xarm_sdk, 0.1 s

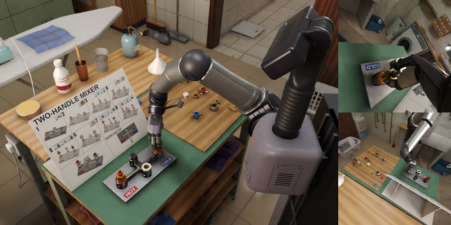R 425 -203 95, 0 0 -100, 11 99 0, 23, tips 12 22 104, 19 57 105, 5 57 105, -9 37 47. Base. Camera 302 625 1000, 7 -74 -67, -100 -9 -1
arm.set_servo_cartesian([424.9, -203.3, 94.6, -179.9, -0.2, 173.7])
arm.set_gripper_position(245)
arm.move_thumb(12.3, 21.5, 104.4)
arm.move_index(19.3, 57.4, 105.0)
arm.move_middle(5.2, 57.3, 105.2)
arm.move_ring(-9.1, 36.5, 46.9)
base.move(0.0, 0.0, 0.0)

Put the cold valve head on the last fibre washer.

arm.set_servo_cartesian([424.5, -203.3, 91.8, -179.9, -0.2, 173.6])
arm.set_gripper_position(86)
arm.move_thumb(13.7, 36.5, 100.3)
arm.move_index(18.6, 50.7, 103.3)
arm.move_middle(4.9, 49.4, 102.3)
arm.move_ring(-9.1, 36.6, 46.9)
